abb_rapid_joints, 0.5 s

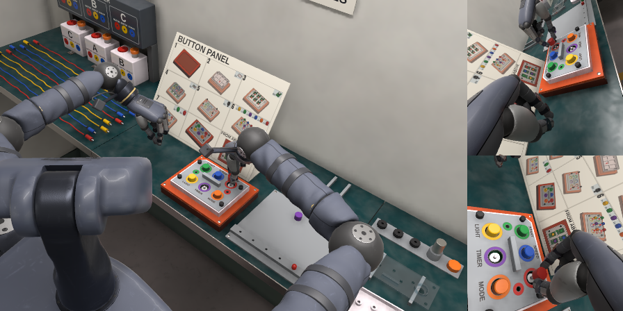R joints 89 13 -86 81 70 -61 31, 596 83 928, 0 0 -100, 75 66 0, 6, tips 16 32 124, 15 63 125, 7 44 69, -10 41 60, -21 40 55. L joints 82 58 -77 67 127 -74 -69, 595 330 931, 5 -17 -98, -28 94 -18, 0, tips 13 -42 124, 18 -52 126, 6 -43 68, -10 -41 61, -21 -40 55. Torso joints 612. Camera -136 -293 1724, 67 34 -66, 51 -86 6
T_ROB_R: MoveAbsJ [88.8,12.7,-86.2,81.4,70.1,-60.9,31.2], vmax, fine, tool0;
T_ROB_R: g_MoveTo 6.2;
T_ROB_R: Set_thumb [15.5,32.0,124.4];
T_ROB_R: Set_index [15.2,62.7,125.4];
T_ROB_R: Set_middle [6.9,43.7,68.6];
T_ROB_R: Set_ring [-9.6,41.4,60.3];
T_ROB_R: Set_little [-21.3,40.4,54.6];
T_ROB_L: MoveAbsJ [81.6,57.6,-77.1,67.2,127.0,-74.3,-69.2], vmax, fine, tool0;
T_ROB_L: g_MoveTo 0.0;
T_ROB_L: Set_thumb [13.4,-41.6,123.8];
T_ROB_L: Set_index [18.0,-52.3,125.7];
T_ROB_L: Set_middle [6.2,-43.5,68.3];
T_ROB_L: Set_ring [-10.0,-41.4,61.0];
T_ROB_L: Set_little [-21.2,-39.9,55.4];
Set_torso [611.8];

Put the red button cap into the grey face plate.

T_ROB_R: MoveAbsJ [88.1,13.0,-86.4,81.9,69.1,-60.1,31.7], vmax, fine, tool0;
T_ROB_R: g_MoveTo 0.0;
T_ROB_R: Set_thumb [15.1,36.4,123.3];
T_ROB_R: Set_index [16.1,58.5,124.4];
T_ROB_R: Set_middle [6.8,43.6,68.7];
T_ROB_R: Set_ring [-9.7,41.5,60.2];
T_ROB_R: Set_little [-21.0,40.4,54.5];
T_ROB_L: MoveAbsJ [81.6,57.6,-77.1,67.3,126.9,-74.2,-69.1], vmax, fine, tool0;
T_ROB_L: Set_thumb [14.4,-45.4,122.7];
T_ROB_L: Set_index [18.2,-49.1,124.6];
T_ROB_L: Set_middle [6.1,-43.5,68.2];
T_ROB_L: Set_ring [-10.2,-41.7,60.8];
T_ROB_L: Set_little [-20.7,-39.9,55.3];
